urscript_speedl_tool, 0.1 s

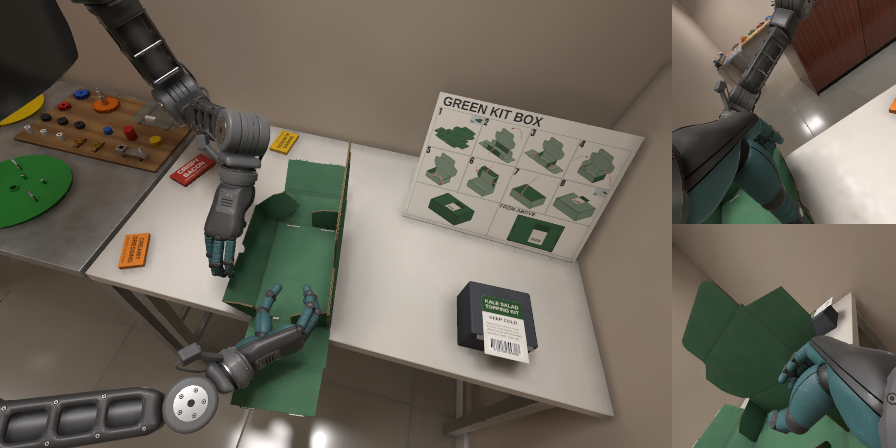R -43 553 266, 12 14 98, 99 -4 -11, 38, tips 15 21 124, 21 73 126, 4 74 126, -12 73 121. L -170 557 363, 1 100 0, 23 0 97, 96, tips 15 11 123, 21 -104 125, 4 -104 125, -12 -105 121. Base. Camera 1455, 5 79 61, 100 -7 0

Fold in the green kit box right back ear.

speedl(in_tool([0.000, 0.000, 0.000, 0.00, 0.00, 0.00]), a=5) # right
rq_move(154) # right
set_thumb([0.000, 0.000, 0.000]) # right
set_index([0.000, 0.000, 0.000]) # right
set_middle([0.000, 0.000, 0.000]) # right
set_ring([0.000, 0.000, 0.000]) # right
speedl(in_tool([0.035, -0.021, 0.174, 0.00, 0.00, 0.00]), a=5) # left
rq_move(0) # left
set_thumb([0.000, 0.000, 0.000]) # left
set_index([0.000, 0.000, 0.000]) # left
set_middle([0.000, 0.000, 0.000]) # left
set_ring([0.000, 0.000, 0.000]) # left
set_base([0.000, 0.000, 0.00])
